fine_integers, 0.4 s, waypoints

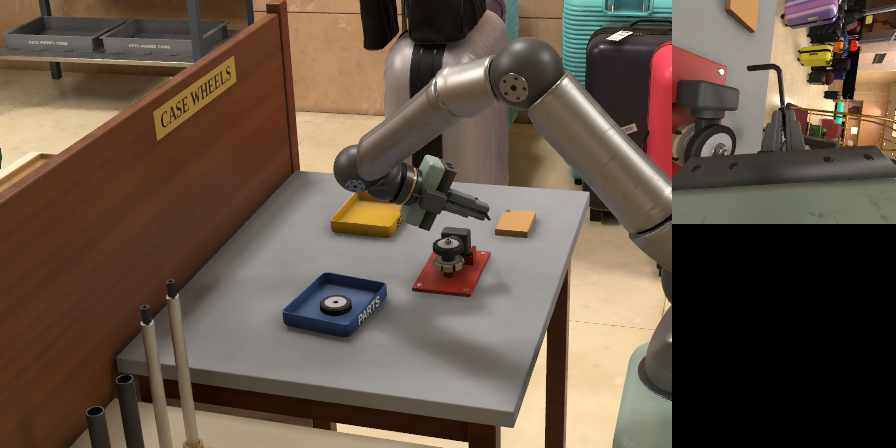R 404 -194 117, -80 -40 -44, -39 -19 90, 4. Base. Camera 29 1478 885, 32 -85 -42, -94 -33 -6
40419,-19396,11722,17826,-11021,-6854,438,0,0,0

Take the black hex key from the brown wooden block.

42492,-12461,12610,14785,-8709,-8026,0,1,10,0
